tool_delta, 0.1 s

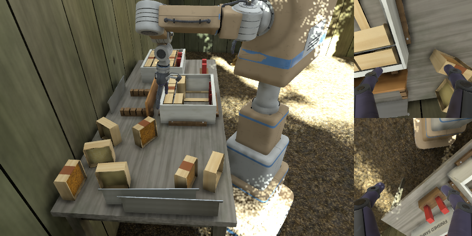R 369 491 1393, 0 100 0, -79 0 -62, 111, tips 0 -64 146, 0 64 146. L -94 561 945, -10 99 2, -25 0 -97, 121, tips 0 69 146, 0 -68 146. Base. Camera 728, -2 58 81, 100 4 0

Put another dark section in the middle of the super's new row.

R501500501500500500499t500500500i500500500 L483552502501504519499t500500500i500500500 B500500500
